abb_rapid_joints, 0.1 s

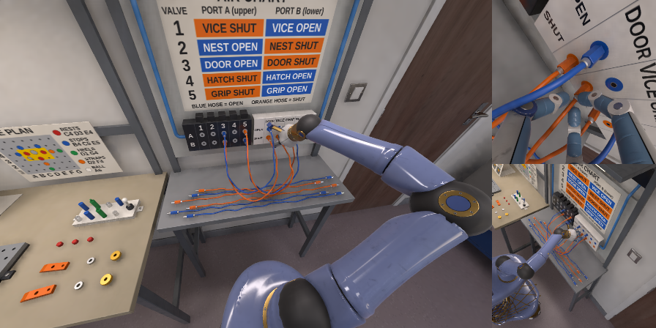R joints -97 -49 -80 106 -76 45 97, 620 -131 208, 75 0 -66, 34 -86 38, 14, tips 0 -16 146, 12 7 147, -12 8 146. Torso joints 424. Base. Head -10 41. Camera 23 136 617, 74 -13 -66, -18 -98 0
MoveAbsJ [-97.1,-49.3,-80.3,105.8,-75.7,44.6,96.9], vmax, fine, tool0;
g_MoveTo 13.7;
Set_thumb [0.0,-15.5,146.4];
Set_index [12.4,7.1,146.7];
Set_middle [-12.5,7.8,146.3];
Set_torso [424.1];
Set_base [0.0,0.0,0.0];
Set_head [-10.1,41.1];

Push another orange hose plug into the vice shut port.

MoveAbsJ [-96.7,-49.2,-79.8,106.0,-75.5,44.8,96.8], vmax, fine, tool0;
g_MoveTo 24.0;
Set_thumb [0.0,-23.6,145.4];
Set_index [15.7,9.2,146.5];
Set_middle [-16.5,9.8,146.3];
Set_base [-0.1,0.0,0.0];
